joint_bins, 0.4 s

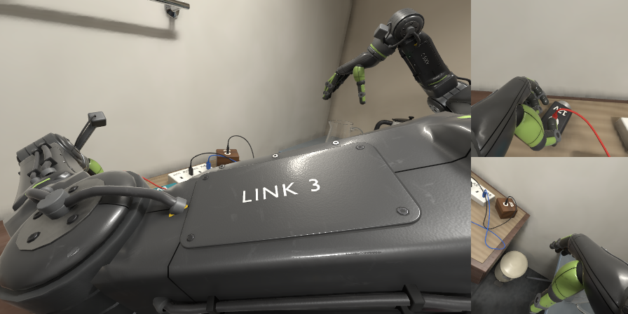R joints 70 67 -32 124 -104 104 -135, 414 -303 314, 0 0 -100, 100 0 0, 96, tips 15 -12 123, 21 106 124, 4 106 125, -13 107 122, -28 104 102. L joints 63 41 -56 46 92 -37 18, 713 339 97, 25 -60 -76, -94 -33 -4, 14, tips 17 -26 106, 17 -68 108, 6 -43 74, -10 -40 66, -21 -39 59. Torso joints 401. Base. Camera 125 431 378, 67 -64 -38, -67 -74 5

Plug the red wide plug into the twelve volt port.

128 128 128 128 128 128 128 255 128 128 128 128 128 128 128 128 128 128 128 128 128 128 128 139 159 93 178 88 117 173 39 128 128 128 128 128 128 128 128 128 128 128 128 128 128 128 128 128 128 128
